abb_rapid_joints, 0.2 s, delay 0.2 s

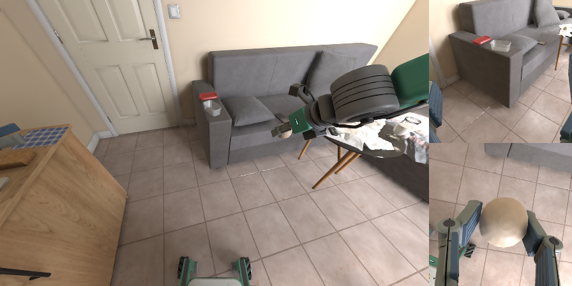R joints 140 42 41 133 70 46 81, 474 -210 335, 55 15 -82, 26 -97 0, 41. L joints 152 33 -50 120 87 -90 28, 411 510 385, 82 -57 -7, -55 -81 19, 116. Torso joints 238. Base. Head 0 44. Camera 125 5 625, 72 0 -70, 0 -100 0
T_ROB_R: MoveAbsJ [139.8,42.0,41.2,133.3,70.0,45.9,80.6], vmax, fine, tool0;
T_ROB_R: g_MoveTo 40.9;
T_ROB_L: MoveAbsJ [151.8,33.5,-50.4,120.0,87.3,-89.9,27.9], vmax, fine, tool0;
T_ROB_L: g_MoveTo 116.0;
Set_torso [237.5];
Set_base [0.0,0.0,0.0];
Set_head [0.1,44.1];

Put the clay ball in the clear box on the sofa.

T_ROB_R: MoveAbsJ [139.9,42.1,41.2,133.5,70.0,46.0,80.6], vmax, fine, tool0;
T_ROB_R: g_MoveTo 40.0;
T_ROB_L: MoveAbsJ [152.0,33.4,-50.5,120.3,87.3,-89.9,27.7], vmax, fine, tool0;
Set_base [120.4,-7.2,-11.5];
